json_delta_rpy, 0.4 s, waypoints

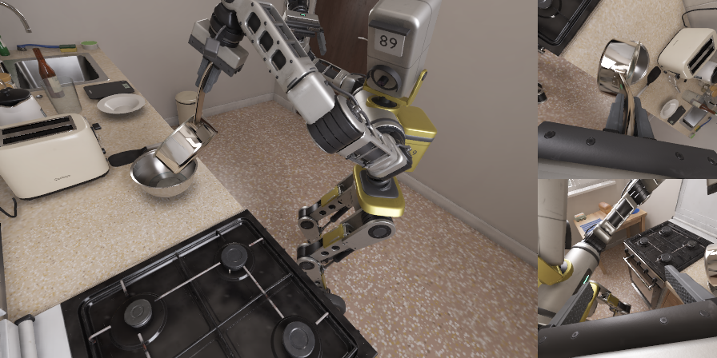R 311 -63 1300, -27 83 -48, 93 35 8, 110. L 541 229 1267, 43 -11 -90, 87 -23 44, 12. Camera 344 809 1521, 2 -75 -67, -99 -12 10

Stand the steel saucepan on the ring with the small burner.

{"right": {"position": {"x": -0.9, "y": -0.3, "z": 0.2}, "rotation": {"roll": 0.0, "pitch": -0.1, "yaw": 0.0}}, "left": {"position": {"x": -71.9, "y": 50.7, "z": -26.5}, "rotation": {"roll": -5.2, "pitch": -18.8, "yaw": 2.7}, "grip": 0.00}}
